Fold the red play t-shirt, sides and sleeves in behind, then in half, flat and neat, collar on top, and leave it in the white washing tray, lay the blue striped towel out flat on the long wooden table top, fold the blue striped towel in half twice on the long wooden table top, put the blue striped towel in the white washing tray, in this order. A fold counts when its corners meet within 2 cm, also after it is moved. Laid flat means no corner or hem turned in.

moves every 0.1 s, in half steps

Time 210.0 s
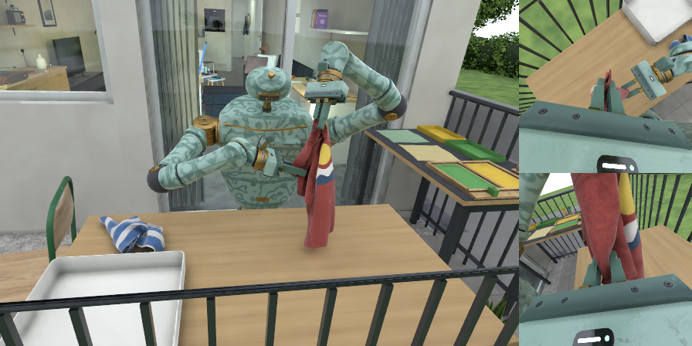C527 R541607474596526504504500400016e424626486 L544570462478583449424518563007e614563510

R498498501500500500492
R500500503500500500492
R500500503500500500495
hold
R500498500
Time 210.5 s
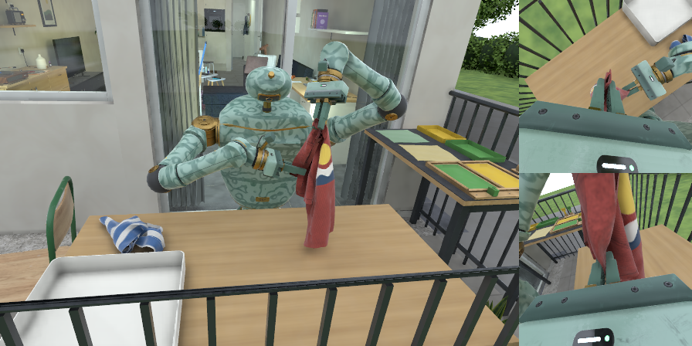C527 R541607474596526504504500400004e424626486 L544570462478583449424518563007e614563510

hold
hold
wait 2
R488496501497500502500 L500500503499504498500
R478490501496500505500 L499500506499508496500
R468486501498500507500 L499500506499510496500
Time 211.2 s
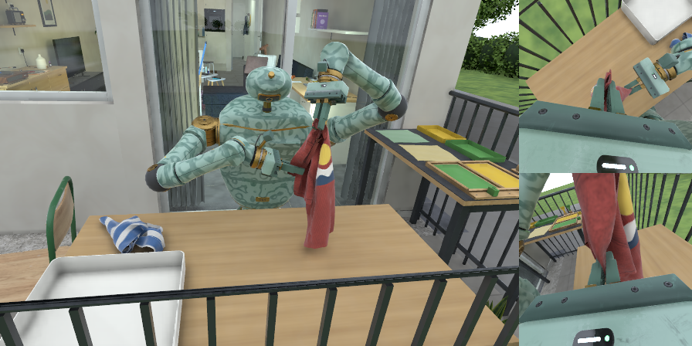C527 R538607474596528503504499400004e423624486 L544571463477583450426519565007e614564510

R462486498497502510500 L499500508499510496500
R457486499498502511500 L499502508498512494500
R452482498497502512500 L499500508497514492500
R450480497497502512500 L499502508498514491500
R452480498497502512500 L500502510498514491500
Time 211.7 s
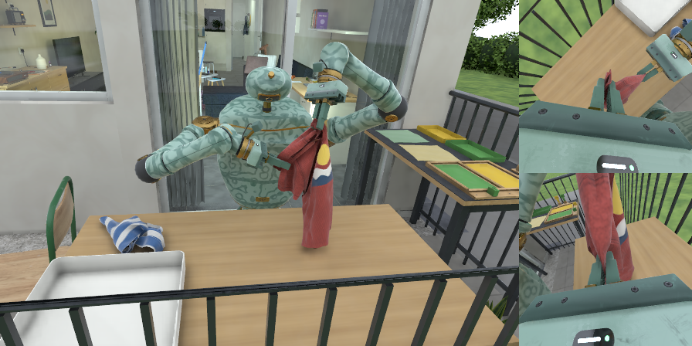C527 R527602473593537500502497400004e414617488 L543571464477584451435524572007e614565509

R454480499496502515500 L500502510498516491500
R454478499496502515500 L500502510498518491500
R460476497495502514500 L500502510497518490500
R466476498495502514500 L500502510497518490500
R472474499493504515500 L498502511497518490500e498506494
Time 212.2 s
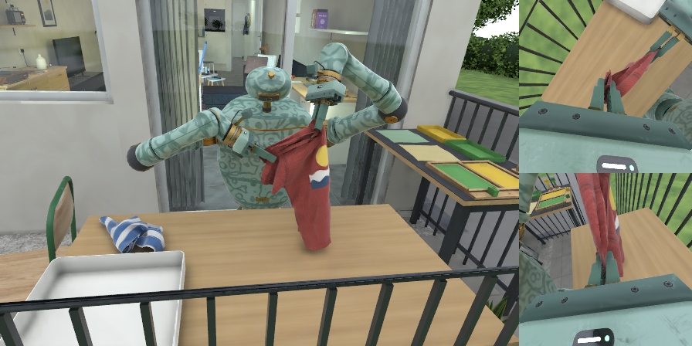C527 R516597473587549497500493400004e408608491 L543572467476585453450530581007e614566509

R476472498493504515500 L500502510497518490500e496508491
R475466496493504515500 L500502510498516491500
R476462495493504515500 L500502510498516491500
R478460497492506516500 L500500510497516490500
R479458495490506517500 L502500509498516491500
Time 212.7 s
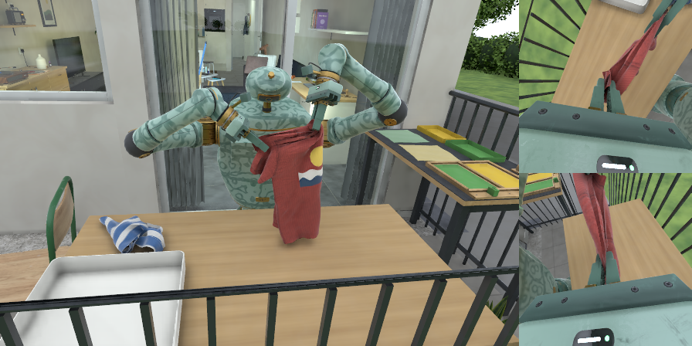C527 R510589471580559491498488401004e408596492 L543573469476586455464535587007e614567507

R479456495490506517500 L502500509498514491500
R482458496491506514500 L503502508498512491500
R482462496492504513500 L503502508498512491500
R482466496492504513500 L503500508498510494500
R485472496493504510500 L504500505499508496500
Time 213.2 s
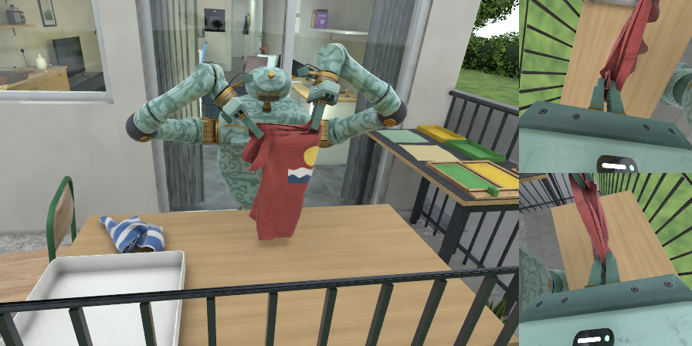C527 R505578470569570482496479402004e410583494 L542574471476587457479539590007e614568507

R489476498495504506500 L505500504499506496500
R492484499 L504500502
hold
hold
hold
